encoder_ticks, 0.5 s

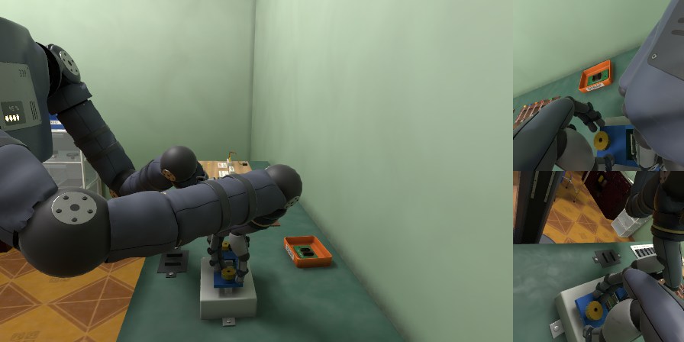R joints 56 17 -60 66 90 -93 -90, 512 -47 90, 0 0 -100, -67 74 0, 42, tips 15 18 125, 23 75 126, 6 75 126, -10 40 66, -21 39 59. L joints 26 8 -46 105 -13 -109 73, 500 72 91, 0 -1 -100, -83 -56 0, 41, tips 15 -19 124, 24 -74 125, 6 -75 125, -10 -40 66, -21 -39 59. Torso joints 754. Base. Camera 519 -660 446, 6 97 -24, 100 -5 4
2690,2238,1366,2800,3076,993,1021,42,15,18,125,23,75,126,6,75,126,-10,40,66,-21,39,59,2349,2135,1519,3241,1904,807,2876,41,15,-19,124,24,-74,125,6,-75,125,-10,-40,66,-21,-39,59,754,0,0,2048

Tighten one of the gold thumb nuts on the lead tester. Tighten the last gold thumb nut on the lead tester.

2692,2236,1364,2797,3076,985,1011,25,15,29,125,23,65,126,6,64,126,-10,40,66,-21,39,59,2352,2128,1518,3231,1899,796,2880,27,15,-28,124,24,-66,125,6,-66,125,-10,-40,66,-21,-39,59,754,0,0,2048
